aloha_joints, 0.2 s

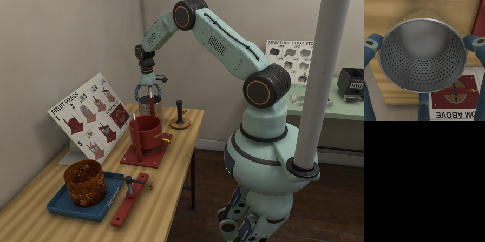R joints 45 50 76 4 51 -92, 434 -430 929, 0 0 -100, 70 71 0, 118, tips 0 -69 148, 57 32 147, -59 32 147. Torso joints 322. Base. Camera 291 763 1506, -2 -86 -51, -100 3 -2
[0.777, 0.868, 1.328, 0.064, 0.898, -1.606, 0.83, 0.000, -0.069, 0.148, 0.057, 0.032, 0.147, -0.059, 0.032, 0.147, 0.322, 0.000, 0.000, 0.000]

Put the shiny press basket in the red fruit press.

[0.767, 0.776, 1.357, 0.061, 0.960, -1.592, 0.73, 0.000, -0.055, 0.149, 0.034, 0.020, 0.148, -0.036, 0.021, 0.148, 0.322, 0.000, 0.000, 0.000]
